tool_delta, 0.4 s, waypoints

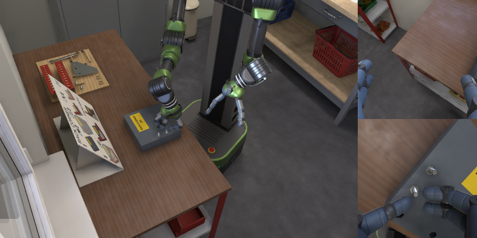R -4 1155 979, -16 99 -4, -96 -14 25, 13, tips 0 -16 129, 12 15 131, -12 15 131. L 232 1016 934, -26 77 -59, -85 11 52, 126, tips 0 75 145, 12 -74 147, -12 -74 147. Base. Camera 1229, 3 74 67, 100 -4 0

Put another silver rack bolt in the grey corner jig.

R502502481501501501501t500500500i500501500m500500500 L500500500500500500500 B500500500
